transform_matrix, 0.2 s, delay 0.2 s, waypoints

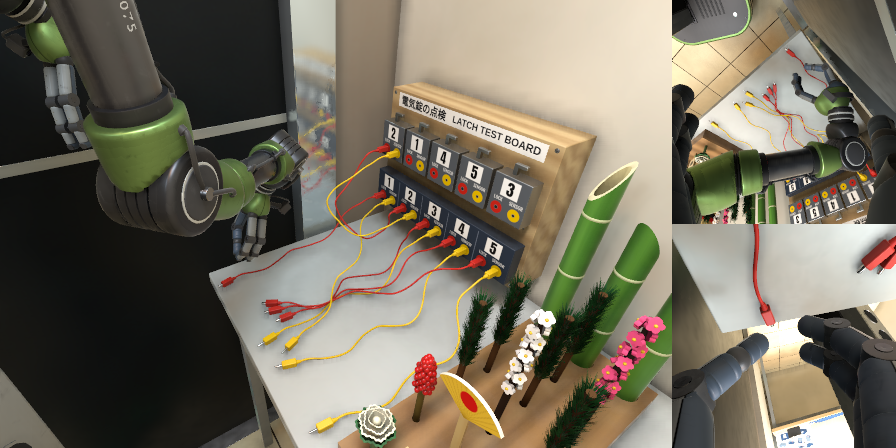R 380 -233 856, -43 30 -85, -81 -55 21, 22, tips 0 -20 145, 12 19 147, -12 19 147. L 309 -91 1183, 8 -21 -97, 96 -26 14, 126, tips 0 75 145, 12 -74 147, -12 -74 147. Base. Camera -282 -404 1370, 83 -4 -56, -5 -100 0
right matrix: 0.408 -0.807 -0.426 0.380 -0.779 -0.551 0.298 -0.233 -0.475 0.211 -0.854 0.856; gripper: 0.022; thumb: 0.000 -0.020 0.145; index: 0.012 0.019 0.147; middle: -0.012 0.019 0.147
left matrix: 0.285 0.955 0.079 0.309 0.941 -0.263 -0.214 -0.091 -0.183 0.136 -0.974 1.183; gripper: 0.126; thumb: 0.000 0.075 0.145; index: 0.012 -0.074 0.147; middle: -0.012 -0.074 0.147
base: 0.000 0.000 0.000

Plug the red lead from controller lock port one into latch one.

right matrix: 0.074 -0.874 -0.481 0.373 -0.732 -0.375 0.569 -0.205 -0.677 0.310 -0.667 0.820; index: 0.012 0.018 0.147
left matrix: 0.285 0.955 0.080 0.310 0.941 -0.263 -0.213 -0.092 -0.183 0.136 -0.974 1.183
